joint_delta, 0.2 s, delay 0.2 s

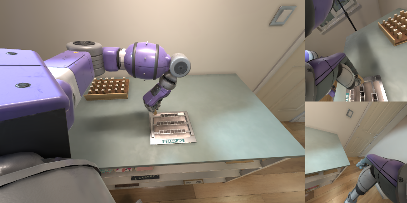R joints 18 121 17 131 86 -52 60, 441 -261 316, 0 0 -100, 100 0 0, 96, tips 15 -12 123, 21 106 124, 4 106 125, -13 107 122. L joints 94 59 -79 106 92 -113 -151, 383 296 110, 9 -5 -99, 93 -34 10, 2, tips 15 -34 124, 16 -59 125, 7 -44 63, -10 -42 56. Torso joints 425. Base. Head 46 47. Camera 144 57 526, 47 49 -74, 72 -69 0

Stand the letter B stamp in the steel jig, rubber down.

R499500500500499501501500 L590421346514481493417498t501491498i502508497m500500500r500500500 B500500500 E500500
